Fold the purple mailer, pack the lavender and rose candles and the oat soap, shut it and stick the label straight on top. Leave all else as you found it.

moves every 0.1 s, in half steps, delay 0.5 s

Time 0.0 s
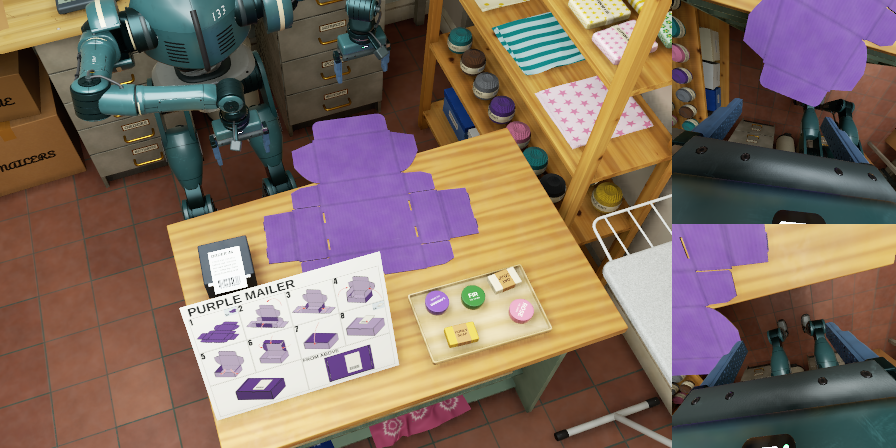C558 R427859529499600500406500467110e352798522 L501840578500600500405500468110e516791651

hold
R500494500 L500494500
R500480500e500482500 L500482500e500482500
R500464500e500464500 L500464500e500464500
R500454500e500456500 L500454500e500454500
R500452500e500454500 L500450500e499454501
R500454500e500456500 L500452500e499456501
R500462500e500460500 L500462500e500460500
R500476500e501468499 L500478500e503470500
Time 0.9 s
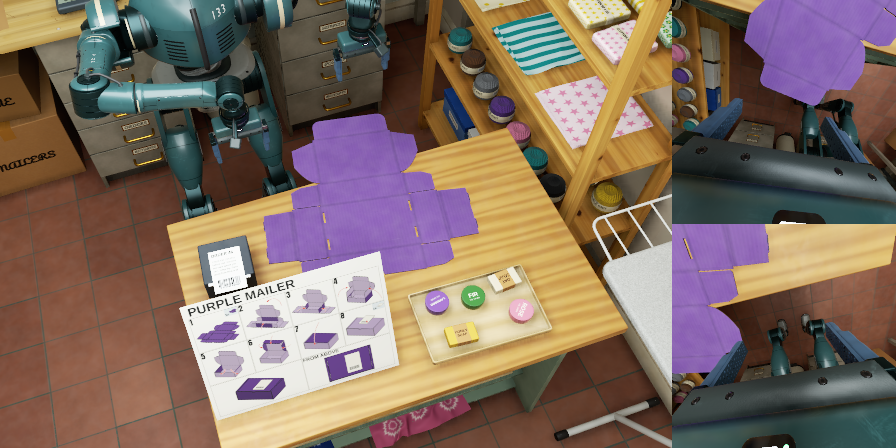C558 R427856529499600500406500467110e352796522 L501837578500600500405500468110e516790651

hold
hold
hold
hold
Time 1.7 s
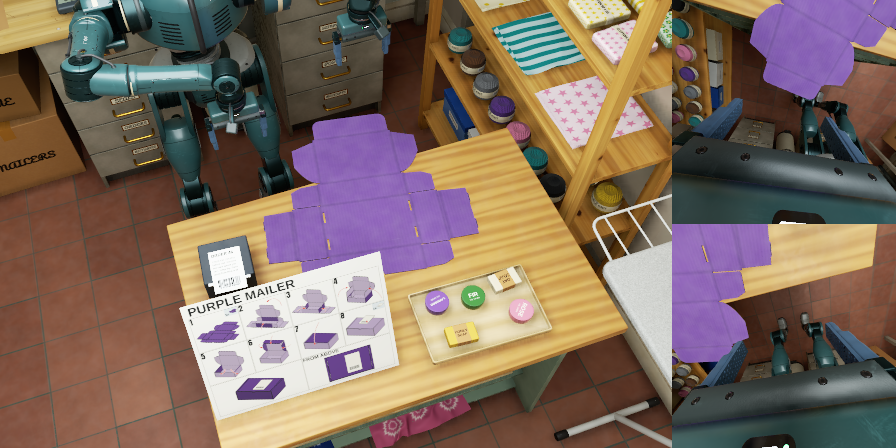C558 R427844529499600500406499467110e352782522 L501825578500600500405500468110e516776651

L504508499495502507500e502512509
L506510497495504510500e504518510
L506514495492504512500e507526510
L506518492491506517500e508532512
L506522489489508518500e508536512
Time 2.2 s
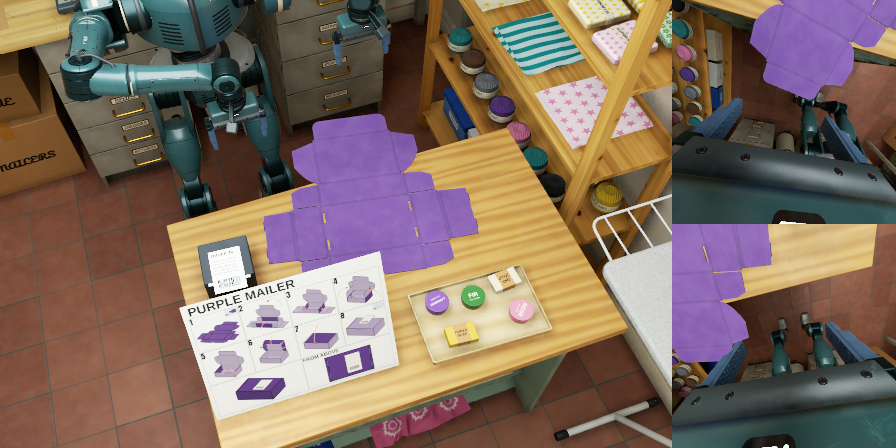C558 R427844529499600500406500467110e352782522 L501824578500600500405500468110e516776651

L504526486488510519500e509546510
L500528482483514520500e510552508
L496532474482516522500e511558501
L490536468482518522500e512558492
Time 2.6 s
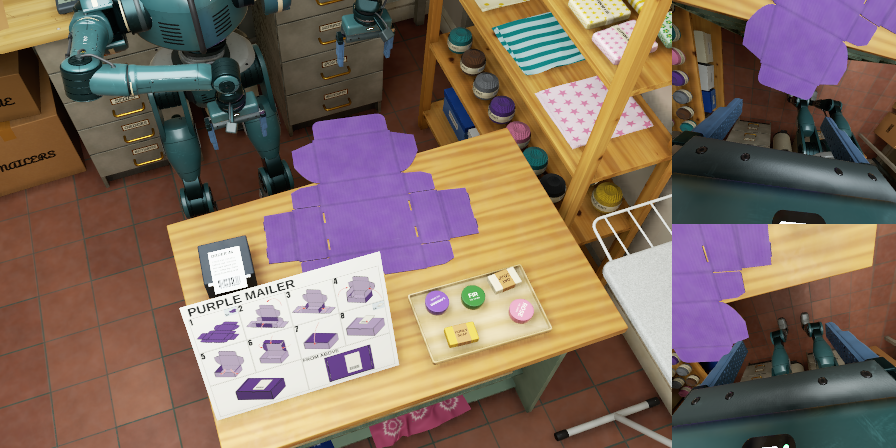C558 R427844529499600500406500467110e352782522 L502827577492600496405491471110e517781653

L482538462479522522500e512558484
L475538455478524520500e510560478
Re500502500 L467536449478526520500e510558467
L458536444476530519500e509552459
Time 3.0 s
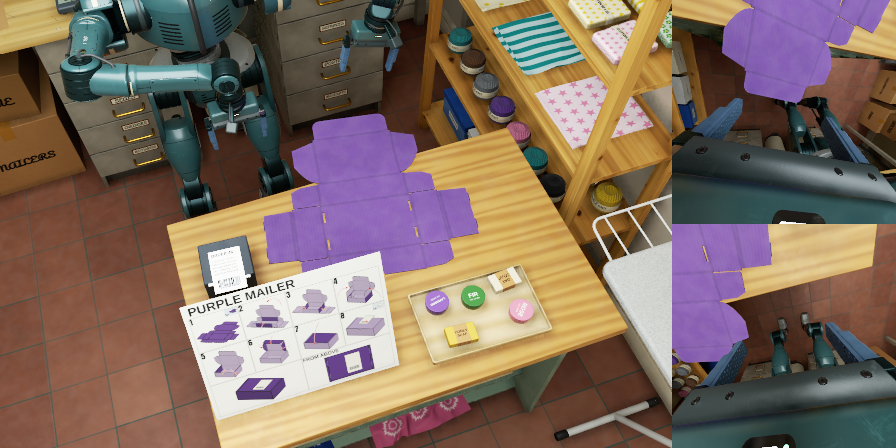C558 R427844529499600500406500467110e352782522 L503832574477596487405474481110e519790655

L451532437474532516500e507548448
L442532436474534513500e505544439
L437528436475536509500e502536434
L432524437476536506500e500524425
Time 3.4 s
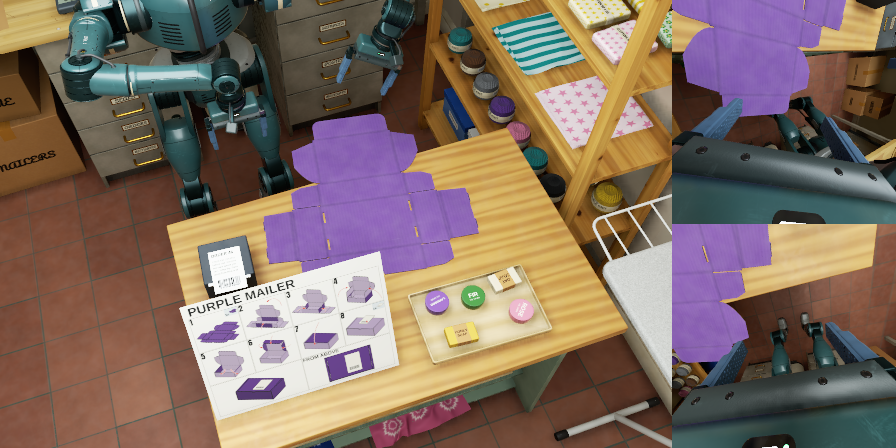C558 R427844529499600500406500467110e352782522 L499840566458588478410457502110e521804652

L431522438474538502500e498512426
L431518441476538497500e495502423
L432516445476538495500e491496422
L436516453478536490500e488488424
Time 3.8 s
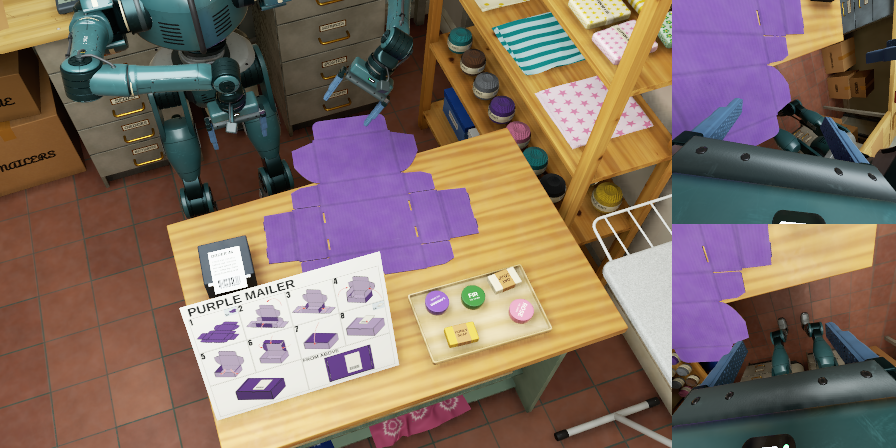C558 R427844529499600500406499467110e352782522 L488848552441577475420450533110e523815641

L443516457479534489500e487478429
L450514462481532488500e485468433
L458514465481532485500e483466440
L468512470482530484500e482462444
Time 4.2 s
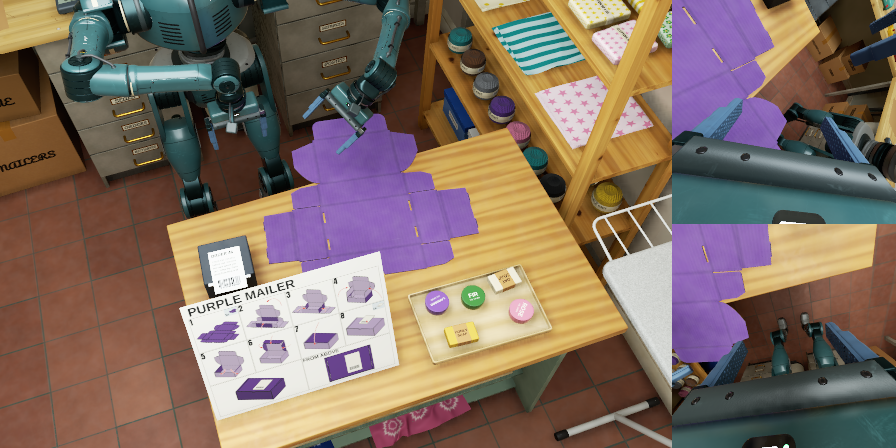C558 R427844529499600500406499467110e352782522 L473853538433572480435457563110e522818623

L476512473484526482500e483462454
L484510477487522482500e482466459
Re500498500 L490508480488520484500e483466467
Re500500500 L495506483489516485500e484468474
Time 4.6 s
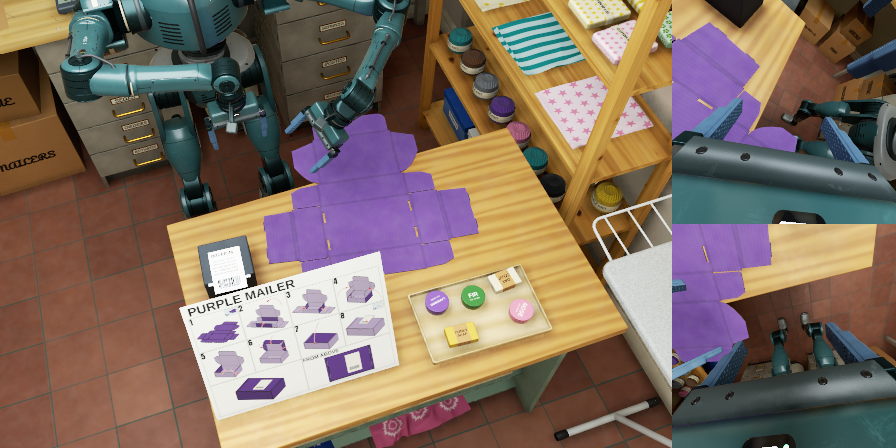C558 R427844529499600500406499467110e352782522 L460856528434574487453473584110e520814607

L498504486491514487500e487472479
L499502490493510490500e489478485
L500502492496506493500e492488488
L500502494499504496500
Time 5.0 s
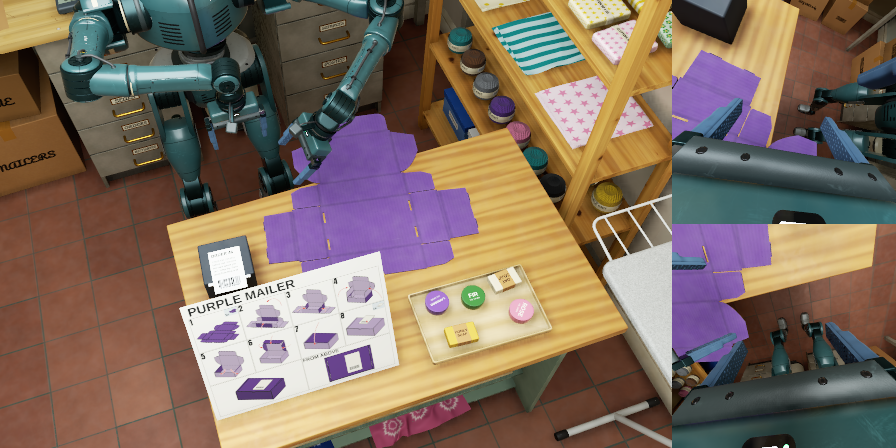C558 R427844529499600500406499467110e352782522 L454859522442581490469489595110e516806596

L500500497499502499500
L500500500
hold
hold
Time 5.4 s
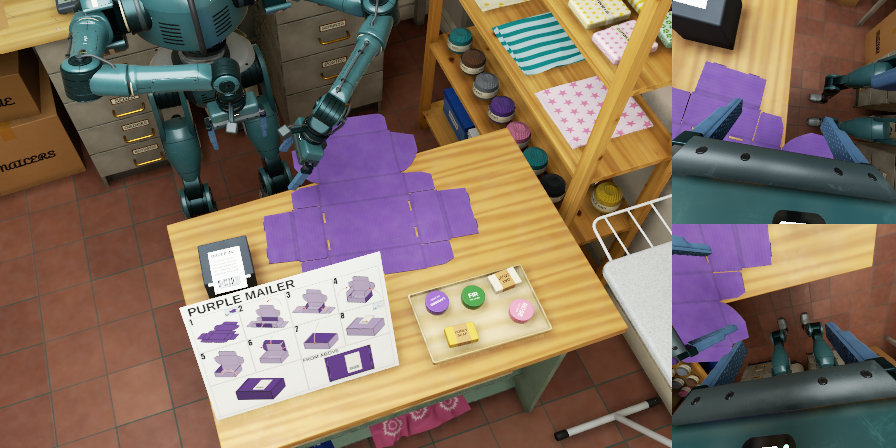C558 R427844529499600500406499467110e352782522 L453860519449586491479499598110e513800591

hold
B501502500
B503506500
B505511499
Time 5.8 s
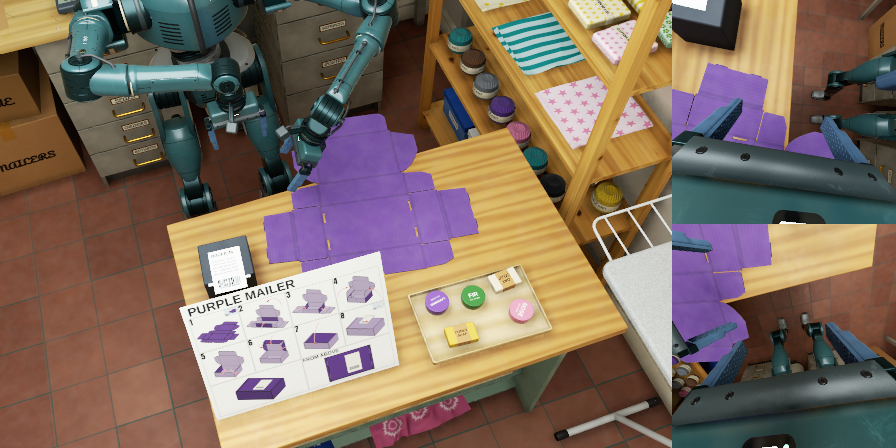C558 R427844529499600500406499467110e352782522 L453860518451587491481500598110e512799590

B507516498
B510521498
B511525498
B513528498
B514530498
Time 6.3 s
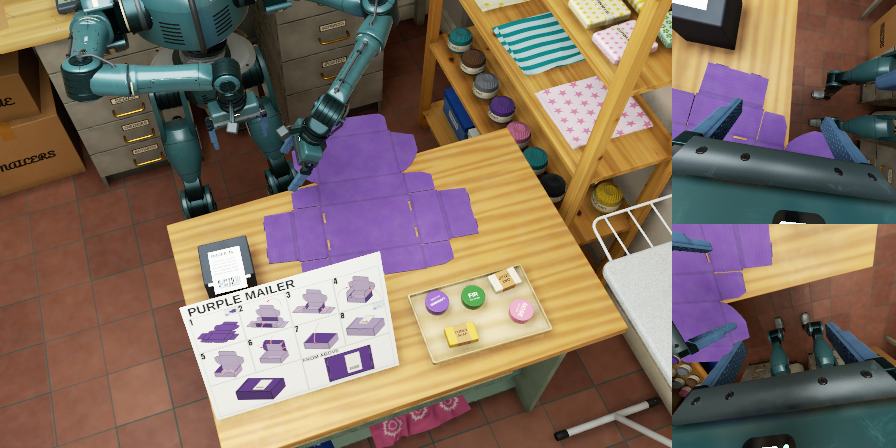C558 R428844529500600500406500467110e353782521 L454860518451587491481500598110e513799590

B515533498
B516535497
B517536497
B517536497
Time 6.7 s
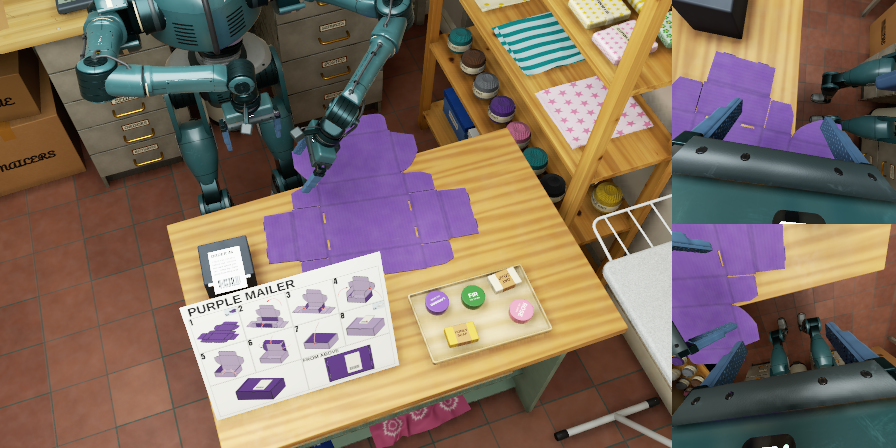C558 R437844527499600500405500468110e362782521 L463860517451587491482500598110e523799589

B516536497
B516535497
B516534497
B515532498
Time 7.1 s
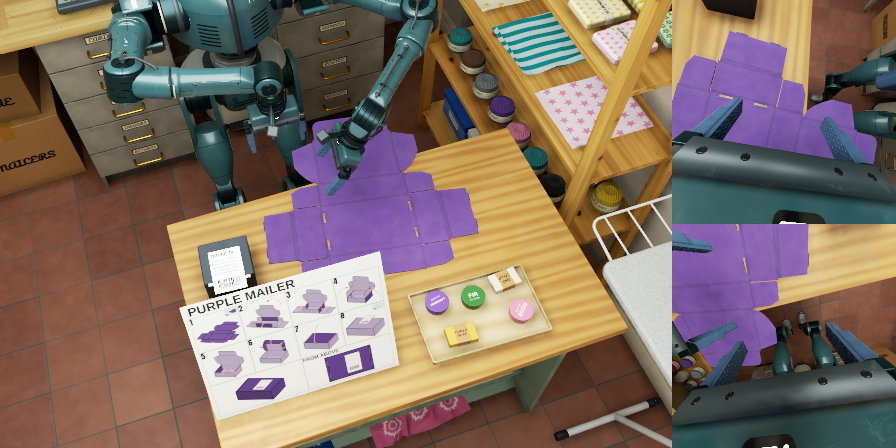C558 R452844525499600500405500468110e377782519 L478860514451587491482500598110e538799586

B513529498
B511525498
B510521498
B508518499
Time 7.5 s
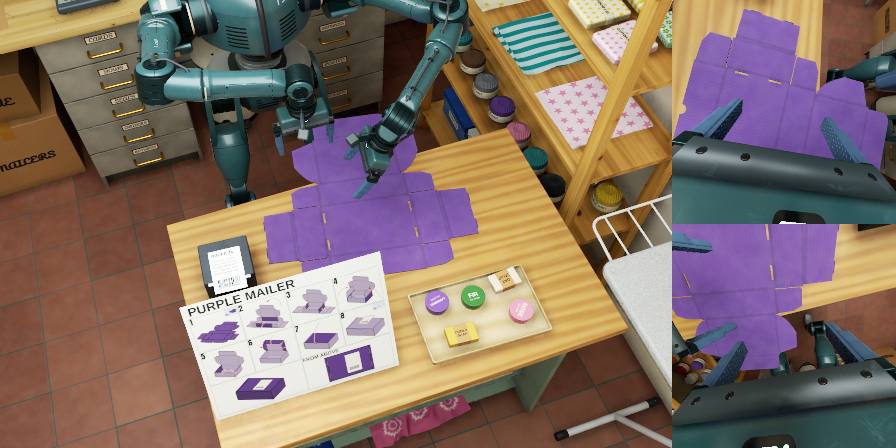C558 R469844523499600500405499469110e394782517 L495860512451587492483500599110e555799583

B506514499
B504509499
hold
hold
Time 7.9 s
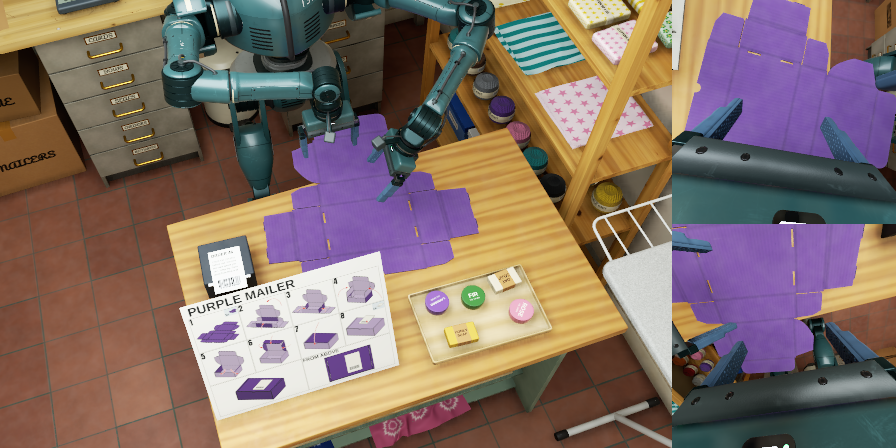C558 R482844521499600500405499470110e407782516 L509860510450587492484500599110e569799580

hold
hold
hold
hold
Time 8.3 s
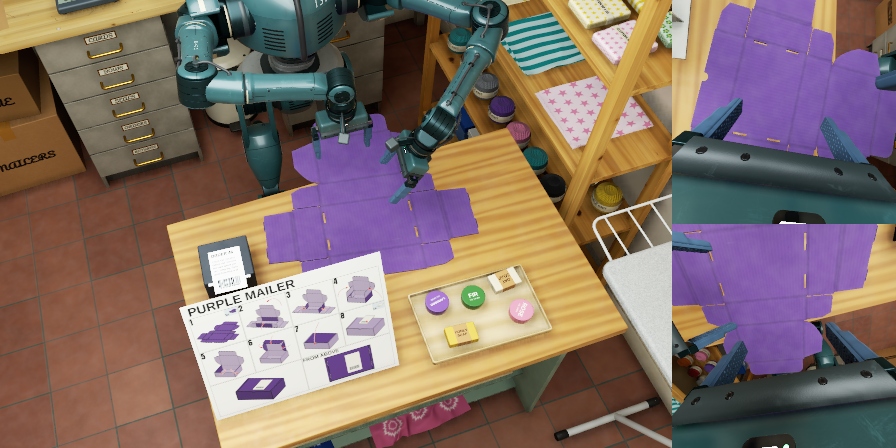C558 R489844520499600500405499470110e414782515 L515860509450586492484500599110e576799579

R501500504501502499500
R508502512506506495500
R516502521513512491500e496504498
R521500529518518487500e493502498
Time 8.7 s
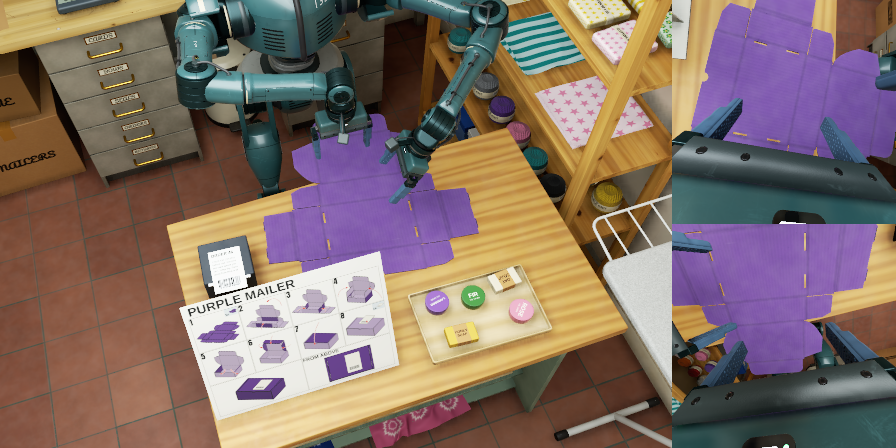C558 R489844520499600500405500470110e414782515 L515860508451587492484500599110e576799579

R526496538523524484500e492506497
R534494547531530480500e490512495
R540488553538536479500e488512495
R545478556544542480500e488514495
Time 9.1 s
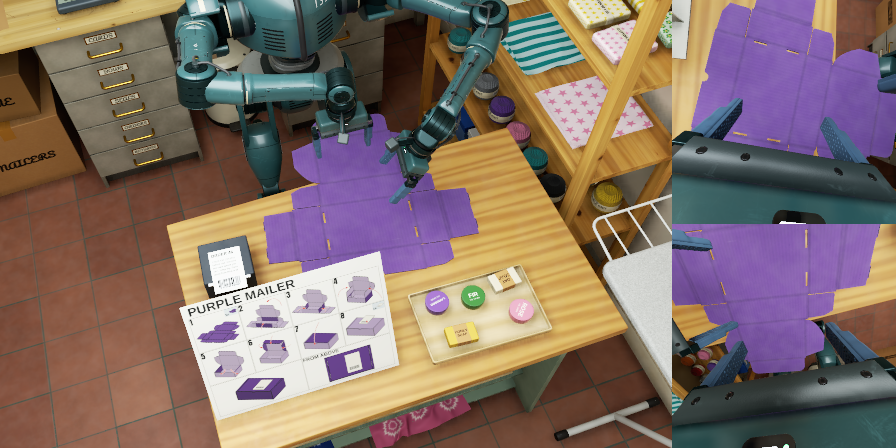C558 R489844521501600502404502472110e414782515 L515860508451587492484500599110e576799579

R550466555552550480500e485514495
R554454554560556480500e482514495
R557442548567560482500e479516495
R556430535576564486500e479518495
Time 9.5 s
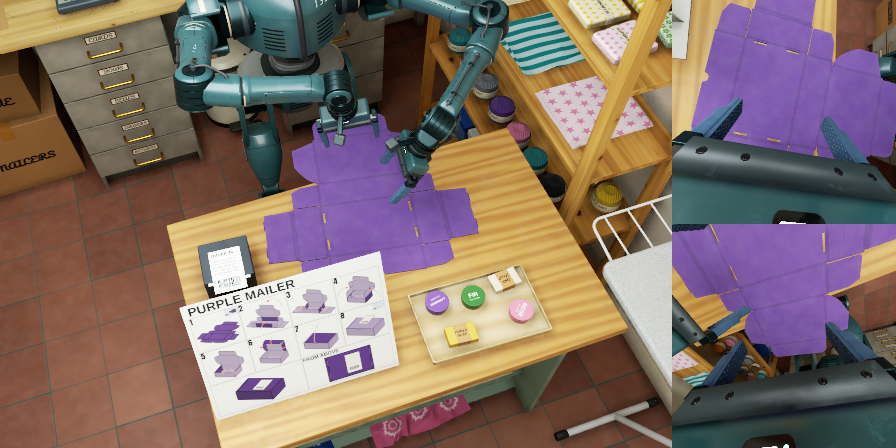C558 R495843529515597519402516492110e412784514 L515860508451587492484500599110e576799579

R556418520585566490500e476520495
R554412500592568495500
R551412476601570498500
R542416451609572501500
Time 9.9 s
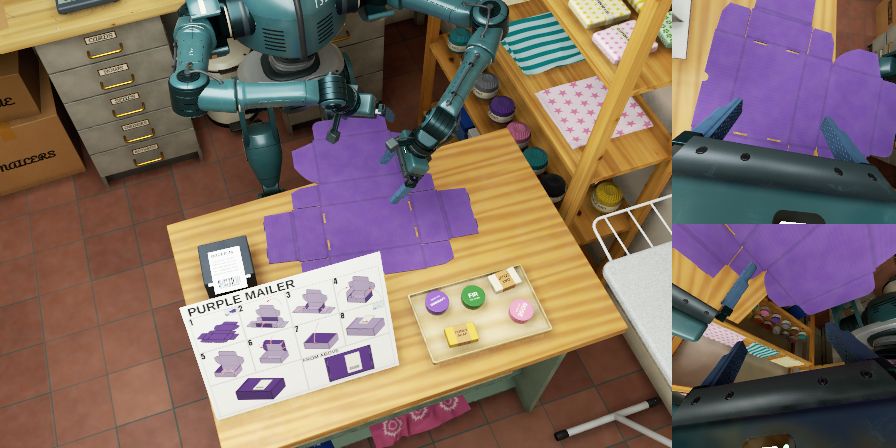C558 R506836542540581544410525537110e409786513 L515860508451587492484500599110e576799579

R532424428613570503500
R520442406619570506500
R507464391623568505500
R492490381626568505500
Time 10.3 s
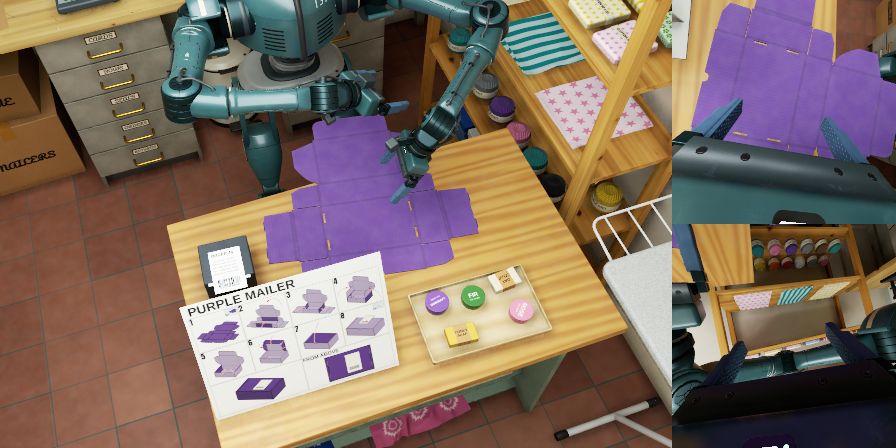C558 R519819547571544555443489582110e404791512 L515860508451587492484500599110e576799579

R477518376626568505500
R462546381626566505500
R449572393623568505500
R434592412619568506500e476526503 Le500500500
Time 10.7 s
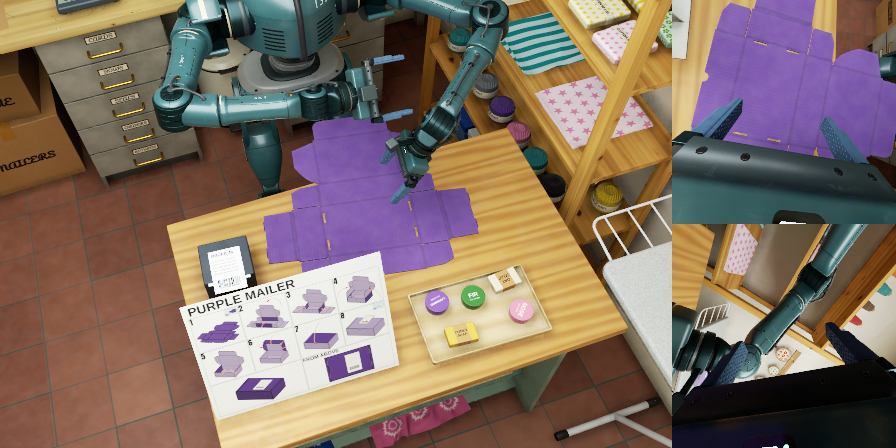C558 R526803532595509530489421560110e399796511 L515860508451587492484500599110e576799579

R423606432611570507500e476522503
R413614457606570510500e474520504
R408616481599570511500e480518505
R402612502588568515500e476514506
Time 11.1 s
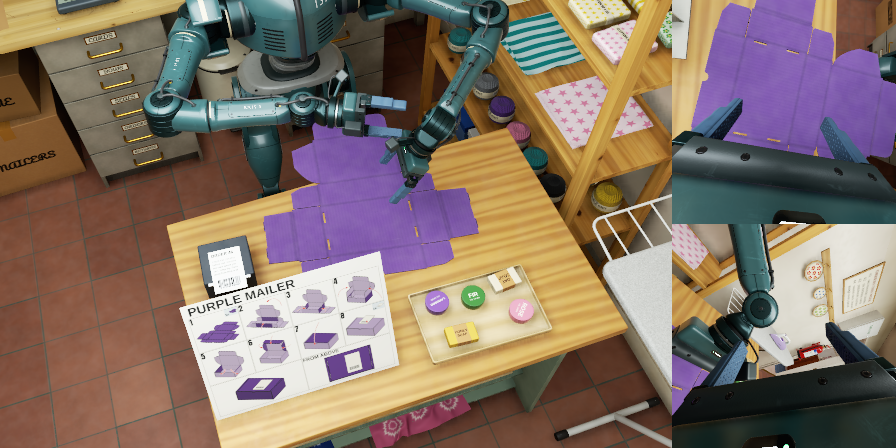C558 R522806505598508484502405468110e392800512 L515860508451587492484500599110e576799579

R400602520581566518500
R402590537573562521500
R404580549564558523500
R408564553555552526500
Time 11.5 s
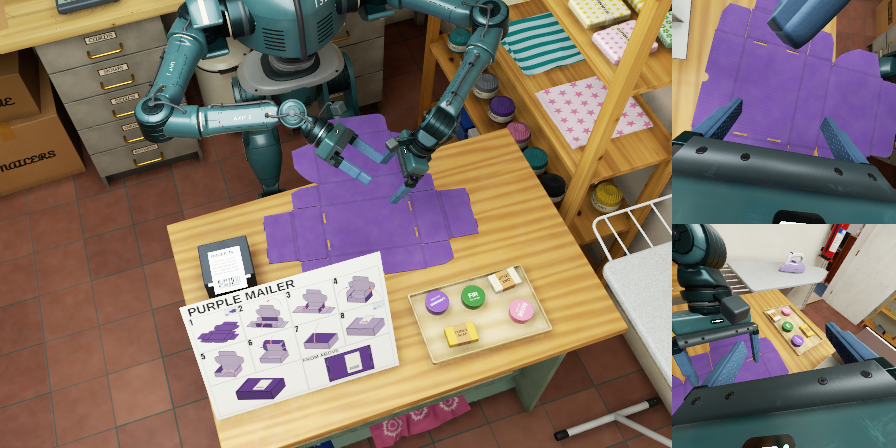C558 R506828490579543456472461412110e387806512 L515860508451587492484500599110e576800579

R415548555548546527500
R424536553541542528500
R434526549534536526500
R442518544526528523500
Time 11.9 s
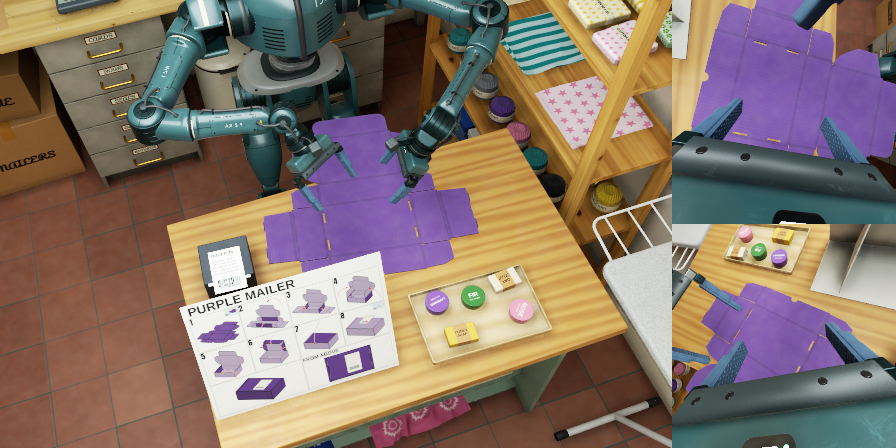C558 R484851494548579462431508428110e381809514 L515860508451587492484500599110e576799579

R453510537520522519500e494510503
R463506528516516515500
R475504520512512511500
R485502511507506507500
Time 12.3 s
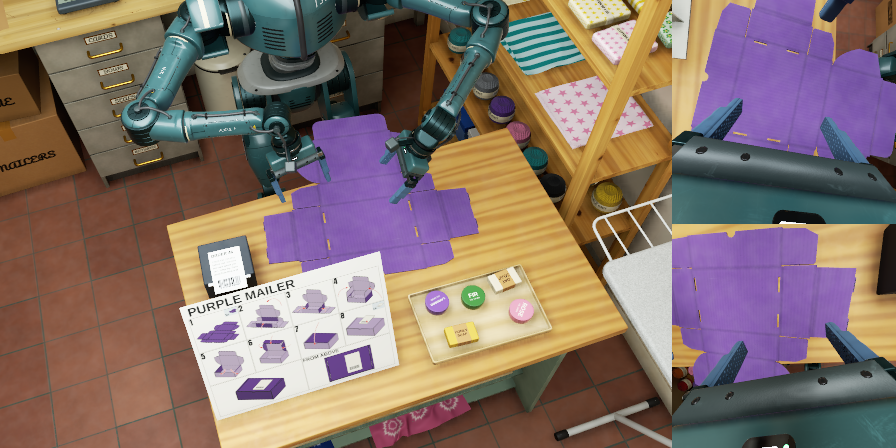C558 R464862505520596483408512463110e378811515 L515860508451587492484500599110e576799579

hold
hold
R500520500500500503460 L483530496500500500460
R499540499498500504460 L466558495500500500460
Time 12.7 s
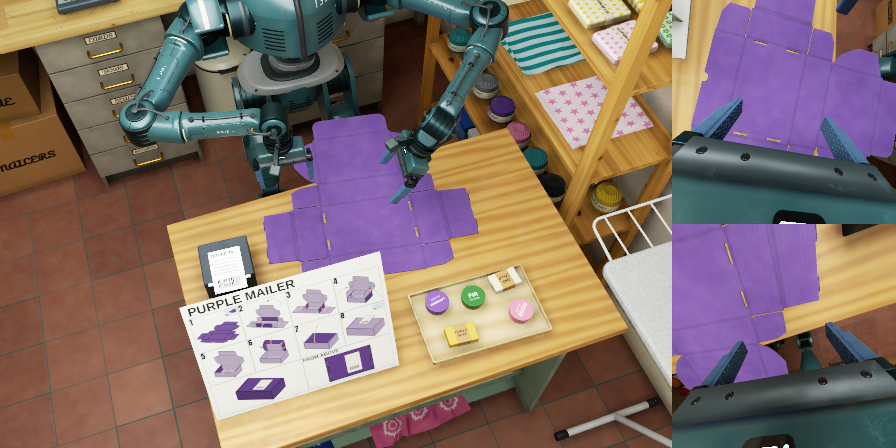C558 R453865514503600497402503481110e376813516 L515860508451587492484500599110e576800579

R497548497500500506460 L459570494500500500460
R497548500500500506460 L461568492500500500460e477526472
R499546501498500504460 L465568494500500500460e477526475
R499546499498500504460 L472568496500500500460e480530478
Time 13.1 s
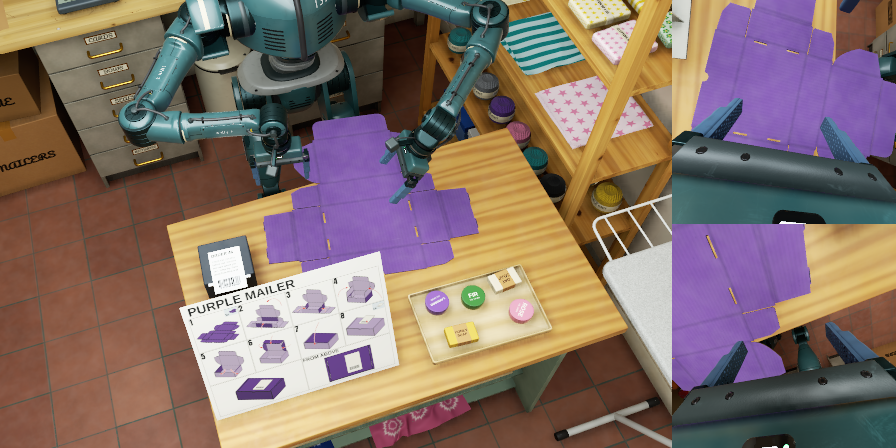C558 R451866515500600500401500484110e376813516 L515860508451587492484500599110e576800579

R499544499500500503460 L482560498
R499542501500500503460 L494548500
R500532500499500501460 L500534500
R500528500500500500460 L501530501
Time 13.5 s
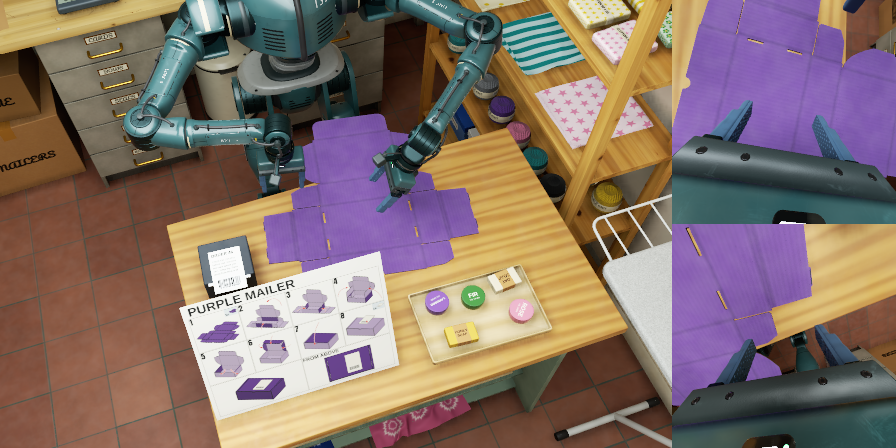C558 R451875515496600500401496484078e378817516 L507874507450587492484500599080e572806573

R500522500500500500467e501502501 L500518500
R501522499
R502520496
R501518499
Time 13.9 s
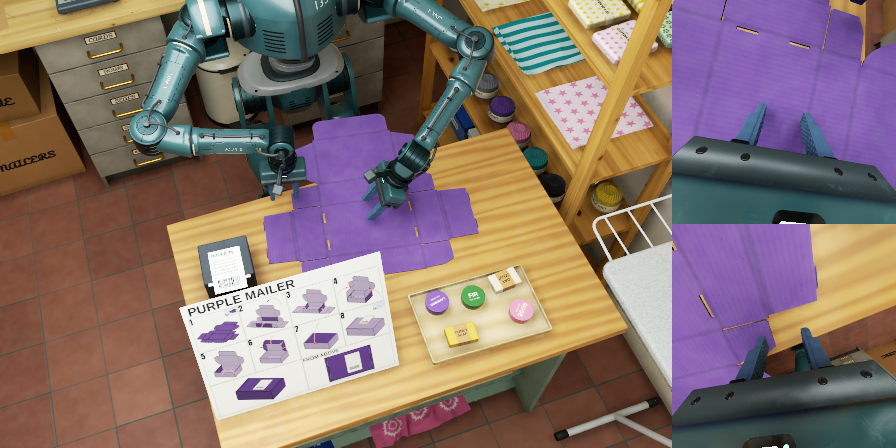C558 R451885515493600499401493484042e379822516 L503887506450586493484500599044e568812569

R511510501
R523508501
R524512503
R517514501
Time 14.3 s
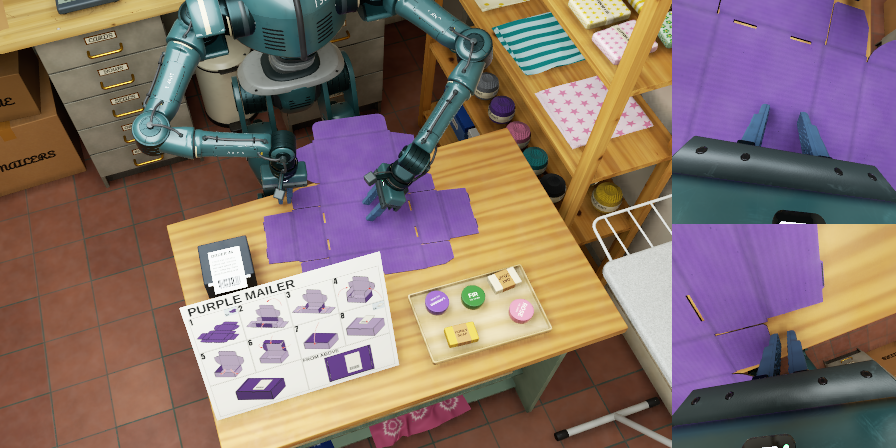C558 R451890515493600499402493484006e380823516 L503889506450586492484500599040e568813569

R514508501
R514500501
R511488501
R511474501
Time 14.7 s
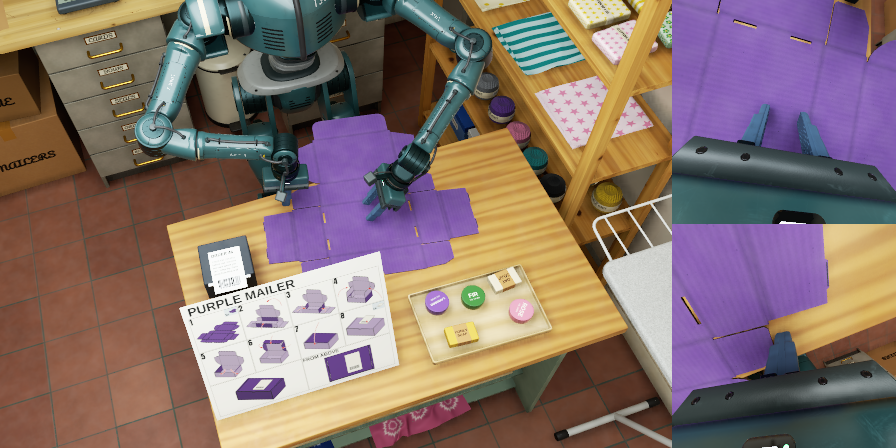C558 R452892515492600499402492484000e382825516 L503889506450586492484500599040e568814569

R517466501
R523462501
R530462503
R527468503
